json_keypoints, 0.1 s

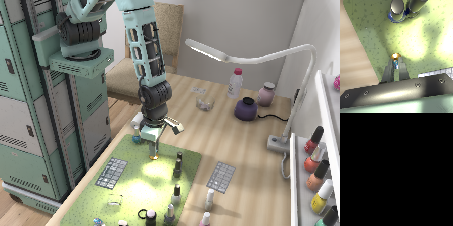R 600 -326 32, 0 0 -100, 0 -100 0, 12. Camera 837 -954 674, -24 77 -59, 94 33 5
{"arm": {"points": [599.5, -326.7, 151.9, 600.0, -310.4, 31.9, 600.1, -342.2, 31.8]}}

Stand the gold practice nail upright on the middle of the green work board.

{"arm": {"points": [599.4, -326.9, 152.8, 599.9, -312.2, 32.8, 600.0, -340.9, 32.7]}}
